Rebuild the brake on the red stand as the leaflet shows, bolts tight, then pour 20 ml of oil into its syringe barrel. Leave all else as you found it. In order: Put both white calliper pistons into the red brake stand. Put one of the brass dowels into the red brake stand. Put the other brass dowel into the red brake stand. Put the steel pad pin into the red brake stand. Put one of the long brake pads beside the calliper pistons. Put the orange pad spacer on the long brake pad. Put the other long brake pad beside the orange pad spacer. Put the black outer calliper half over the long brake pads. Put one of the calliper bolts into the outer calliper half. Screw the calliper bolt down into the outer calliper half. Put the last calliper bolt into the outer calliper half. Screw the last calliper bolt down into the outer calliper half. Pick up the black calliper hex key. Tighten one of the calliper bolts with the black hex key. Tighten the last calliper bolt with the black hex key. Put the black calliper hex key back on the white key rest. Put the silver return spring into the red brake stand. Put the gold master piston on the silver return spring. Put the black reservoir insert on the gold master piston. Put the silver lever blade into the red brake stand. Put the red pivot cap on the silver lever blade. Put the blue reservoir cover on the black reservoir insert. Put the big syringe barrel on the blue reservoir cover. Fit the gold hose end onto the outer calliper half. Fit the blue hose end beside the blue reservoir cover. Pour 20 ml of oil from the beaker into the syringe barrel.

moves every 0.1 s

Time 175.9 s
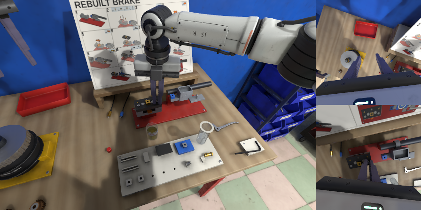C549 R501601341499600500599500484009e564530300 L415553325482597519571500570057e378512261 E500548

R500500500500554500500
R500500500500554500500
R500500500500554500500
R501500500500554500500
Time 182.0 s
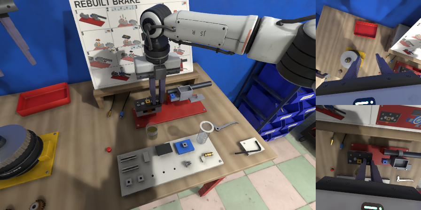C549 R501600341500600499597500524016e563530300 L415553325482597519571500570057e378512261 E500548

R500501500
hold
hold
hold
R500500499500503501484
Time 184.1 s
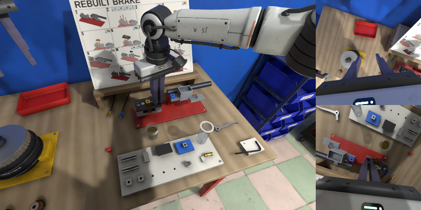C549 R501601341500600501409500459008e563525299 L415553325482597519571500570057e378512261 E500548

R501500499499554500500
R501500498500554500500
R501500498500554500500
R500500498499554500500
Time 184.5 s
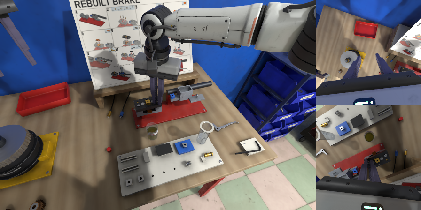C549 R501601341500600501408500539008e563523299 L415553325482597519571500570057e378512261 E500548

R500500498499555500500
R500500498499555500500e495492499
R500500499499554500500
R500500499499554500500
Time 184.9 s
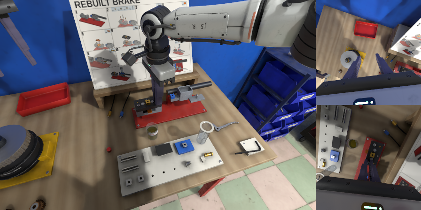C548 R501601341500600500466500594008e561521298 L415553325482597519571500570057e378512262 E500548

R500499499500550500500
R499499499500531500500
R499499499500511500500
hold
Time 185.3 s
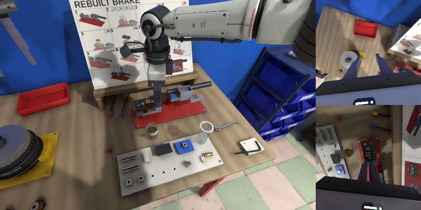C549 R501601341501600500504500600008e561519298 L415553325482597519571500570057e378512261 E500548

hold
R499499499500497500510
R499499499500491500508
R499499499500473500500
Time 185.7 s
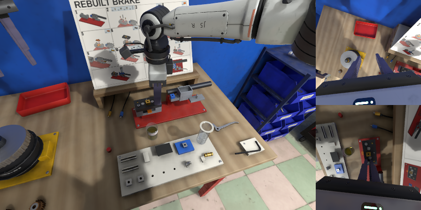C549 R501601341501600500498500600008e561519298 L415553325482597519571500570057e378512261 E500548

R499499499499454500500
R501500501500446500500
R501501501500446500500
R501501500500446500500
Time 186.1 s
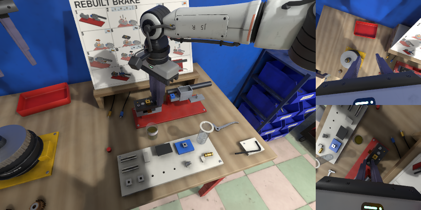C549 R501601341501600500424500565016e562522298 L415553325482597519571500570057e378512261 E500548

R500500500500445500500
R500500501500445500500
R500500500500445500500
R500500500500445500500
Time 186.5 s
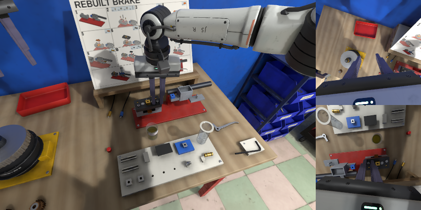C549 R501601341500600500401500487016e563525299 L415553325482597519571500570057e378512261 E500548

R500500500500445500500
R500500500500446500500
R500500500500446500500
R500500500500445500500
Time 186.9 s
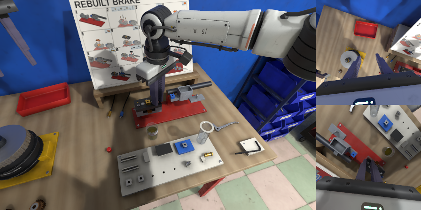C549 R501601341500600500442500418016e563527299 L415553325482597519571500570057e378512261 E500548

R500500500500445500500
R500500500500445500500
R500500500500445500500
R499500500500445500500e499500500
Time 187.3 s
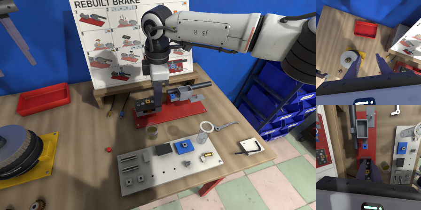C549 R501601341500600500522500402016e564528299 L415553325482597519571500570057e378512261 E500548

R500500500500445500500
R500500500500445500500
R500500500500446500500
R500500500500446500500
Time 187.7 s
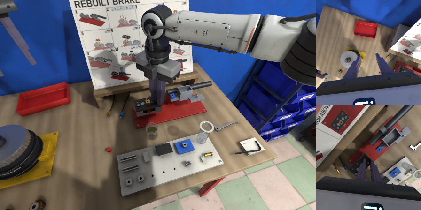C549 R501600341499600500586501450016e564529299 L415553325482597519571500570057e378512261 E500548

R500500500500445499500
R500500500500445499500
R500500500500449500500
R500501500500468500500
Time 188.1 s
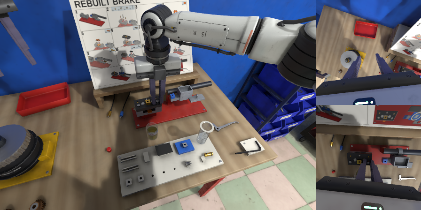C549 R501600341500600500598500518016e564530300 L415553325482597519571500570057e378512261 E500548

hold
hold
R500499500500500500500
hold
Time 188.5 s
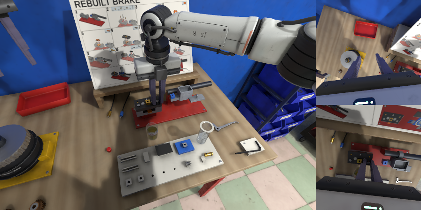C549 R501600341500600500596500528016e564531300 L415553325482597519571500570057e378512261 E500548

hold
R500500500500503500484
R500500500500509500500
R500500500500527500500
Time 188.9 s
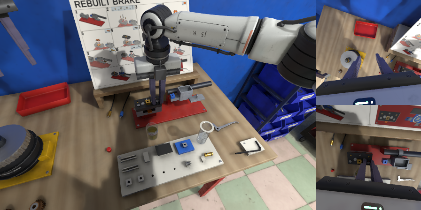C549 R501600341500600500598500522016e564531300 L415553325482597519571500570057e378512261 E500548

R500500500500545500500
R500500500500553500500
R500500500500555500500
R500500500500555500500e500493499
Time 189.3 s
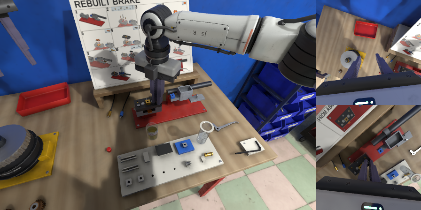C549 R501600341500600500581500441009e564530300 L415553325482597519571500570057e378512261 E500548

R500500500500555500500
R500500500500555500500
R500500500500554500500
R501500500500554500500
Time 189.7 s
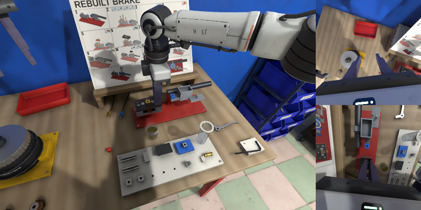C549 R501600341500600500512500401009e563528299 L415553325482597519571500570057e378512261 E500548

R501500500500555500500
R501500500500555500500
R501500500500555500500
R501500499500555500500
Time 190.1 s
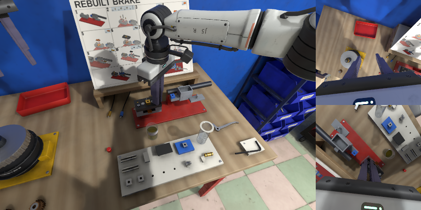C549 R501601341500600500434500425009e563526299 L415553325482597519571500570057e378512261 E500548

R501500499500555500500
R501500499500554500500
R500500499500554500500
R500500499500555500500e497492499
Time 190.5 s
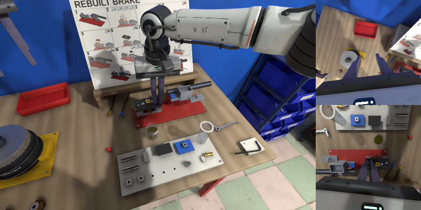C549 R501601341500600501400500497009e563525299 L415553325482597519571500570057e378512261 E500548

R500500499500555500500
R501500499500555500500
R500500499499555500500
R500500499499554500500
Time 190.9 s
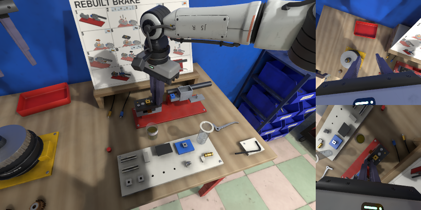C549 R501601341500600500424500564009e562522298 L415553325482597519571500570057e378512261 E500548

R500500499500554500500
R500500499500555500500
R500500499500551500500
R500500499500532500500
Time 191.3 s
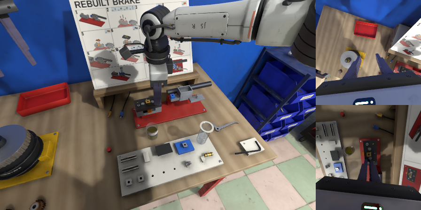C549 R501601341500600500493500600009e561520298 L415553325482597519571500570057e378512261 E500548

hold
R501500499499502500500
hold
R501500499500500500516
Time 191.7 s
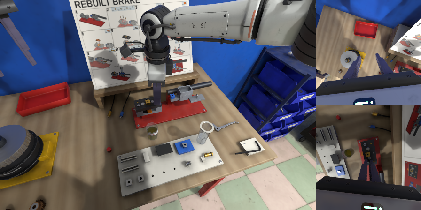C549 R501601341500600500504500600008e561520298 L415553325482597519571500570057e378512261 E500548

hold
hold
hold
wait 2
R500499501
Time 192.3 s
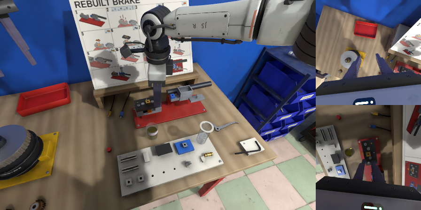C549 R501601341500600500503500600024e561520298 L415553325482597519571500570057e378512261 E500548

R499493501
R501486499500499500500
R509478494500495500500
R517474489500488500500
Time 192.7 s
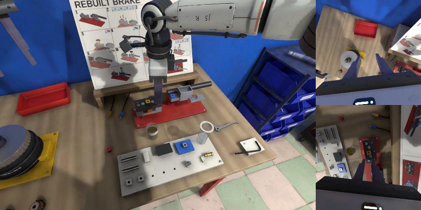C549 R502595340500600500500500600024e564517297 L415553325482597519571500570057e378512261 E500548

R525476484499476500500
R530482481499466500500
R530488481500462500500
R528492482500461499500
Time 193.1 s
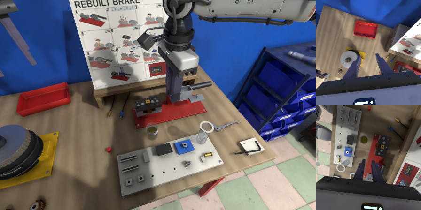C549 R514587332500600501456499590024e579512294 L415553325482597519572500570057e378512261 E500548

R526495483499461499500e528498491
R526496483499461500500e529499489
R527497483499461500500
R527499483499461500500
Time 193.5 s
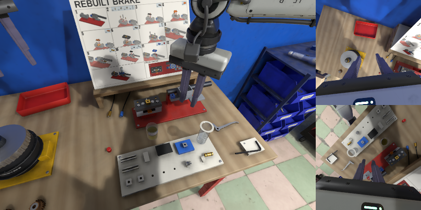C549 R526584324500600500413500550024e592512289 L415553325482597519571500570057e378512261 E500548

R527500483500460500500
R527501482500460499500
R527502482499461499500
R527504483499461500500
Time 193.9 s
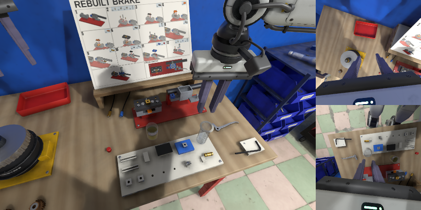C548 R538585317500600500400500492024e605515283 L415553325482597519572500570057e378512262 E500548

R526506483500461500500e526508482
R526507483500461500500e524506481
R526509483499460499500
R525511484499460499500
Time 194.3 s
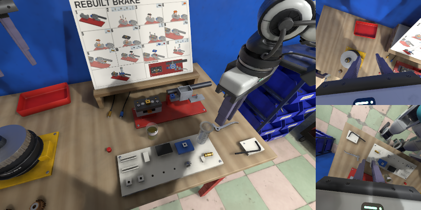C548 R549588309500600500422500437024e616519274 L415553325482597519572500570057e378512262 E500548

R524514485500461500500
R523516485500461500500
R522520486499461500500
R520524488499461499500
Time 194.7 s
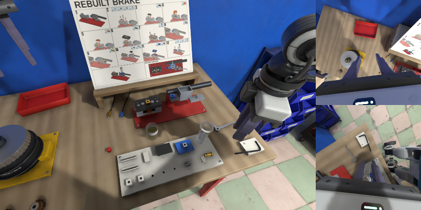C548 R559595303500600500471500404024e625526265 L415553325482597519572500570057e378512262 E500548

R517531489500465499500
R513536491500472500500e508512488
R508530495500483500500
R504519498500493500500
